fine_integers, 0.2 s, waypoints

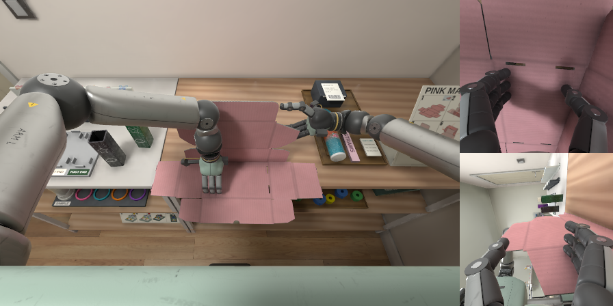R 583 -168 1071, 7 100 -3, 0 -3 -100, 94, tips 0 -57 146, 23 55 147, 0 55 147, -23 55 147. L 476 58 880, 0 0 -100, 100 -1 0, 86, tips 0 52 145, 23 -50 147, 0 -52 147, -23 -52 147. Base. Head 0 56. Camera 123 -3 1564, 56 0 -83, 0 -100 0
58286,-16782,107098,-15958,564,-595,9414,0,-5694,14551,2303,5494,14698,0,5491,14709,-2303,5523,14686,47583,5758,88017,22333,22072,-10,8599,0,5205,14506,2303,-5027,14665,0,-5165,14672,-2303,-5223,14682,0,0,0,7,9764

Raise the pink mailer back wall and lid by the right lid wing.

59286,-16782,107098,-15949,579,-539,9873,0,-6006,14551,2303,5798,14697,0,5795,14709,-2303,5709,14688,47433,5770,87221,22225,22098,51,6868,0,4484,14482,2303,-4635,14678,0,-4773,14685,-2303,-4823,14682,-66,6,1,69,9741
